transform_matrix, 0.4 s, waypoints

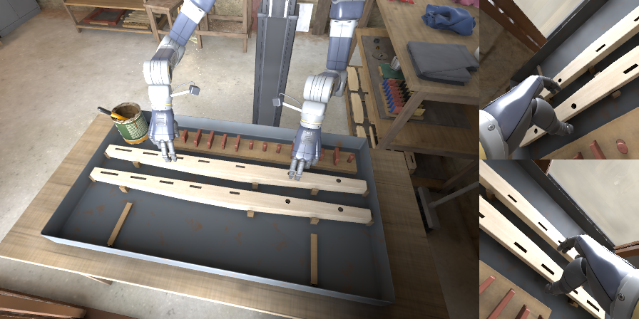R 497 -273 122, -10 -1 -100, 99 14 -10, 81, tips 15 -2 124, 23 93 126, 6 95 125, -10 40 66, -22 39 60. L 495 128 120, -10 1 -99, -99 4 10, 82, tips 15 2 124, 24 -95 125, 6 -95 125, -10 -40 66, -22 -39 60. Base. Camera 966 37 744, -58 -11 -80, -18 98 -1
right matrix: -0.139 0.986 -0.096 0.497 0.990 0.139 -0.008 -0.273 0.006 -0.096 -0.995 0.122; gripper: 0.081; thumb: 0.015 -0.002 0.124; index: 0.023 0.093 0.126; middle: 0.006 0.095 0.125; ring: -0.010 0.040 0.066; little: -0.022 0.039 0.060
left matrix: -0.045 -0.994 -0.100 0.495 -0.999 0.044 0.007 0.128 -0.002 0.100 -0.995 0.120; gripper: 0.082; thumb: 0.015 0.002 0.124; index: 0.024 -0.095 0.125; middle: 0.006 -0.095 0.125; ring: -0.010 -0.040 0.066; little: -0.022 -0.039 0.060
base: 0.000 0.000 0.000

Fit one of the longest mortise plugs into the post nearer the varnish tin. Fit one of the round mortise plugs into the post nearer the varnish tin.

right matrix: -0.483 0.873 -0.070 0.467 0.875 0.483 -0.020 -0.252 0.016 -0.071 -0.997 0.111; gripper: 0.047; thumb: 0.015 0.017 0.125; index: 0.023 0.076 0.126; middle: 0.006 0.076 0.125; little: -0.021 0.039 0.059
left matrix: -0.186 -0.980 -0.069 0.465 -0.983 0.186 0.008 0.113 0.005 0.069 -0.998 0.111; gripper: 0.043; thumb: 0.015 -0.020 0.124; index: 0.024 -0.076 0.126; middle: 0.006 -0.075 0.125; ring: -0.010 -0.040 0.067; little: -0.021 -0.039 0.060
